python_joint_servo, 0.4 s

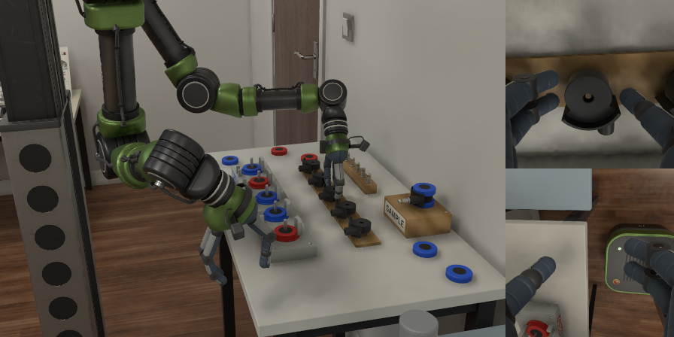R joints 75 -19 131 47 -98 114, 246 -451 971, 13 2 -99, -99 -8 -13, 62, tips 0 -40 146, 12 39 147, -12 39 147. L joints -17 23 70 39 -87 99, 573 -1 879, 0 1 -100, -14 -99 0, 55, tips 0 36 146, 12 -35 147, -12 -35 146. Torso joints 712. Base. Camera 107 -1292 1510, 18 91 -39, 98 -20 -3
right.servo_j([1.310, -0.325, 2.289, 0.829, -1.710, 1.982])
right.gripper.move(0.062)
right.move_thumb(0.000, -0.040, 0.146)
right.move_index(0.012, 0.039, 0.147)
right.move_middle(-0.012, 0.039, 0.147)
left.servo_j([-0.294, 0.399, 1.223, 0.686, -1.516, 1.721])
left.gripper.move(0.055)
left.move_thumb(0.000, 0.036, 0.146)
left.move_index(0.012, -0.035, 0.147)
left.move_middle(-0.012, -0.035, 0.146)
torso.move(0.712)
base.move(0.000, 0.000, 0.000)

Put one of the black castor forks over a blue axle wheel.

right.gripper.move(0.063)
right.move_thumb(0.000, -0.041, 0.146)
left.servo_j([-0.294, 0.397, 1.222, 0.686, -1.512, 1.719])
left.gripper.move(0.041)
left.move_thumb(0.000, 0.030, 0.145)
left.move_index(0.012, -0.029, 0.146)
left.move_middle(-0.012, -0.030, 0.146)
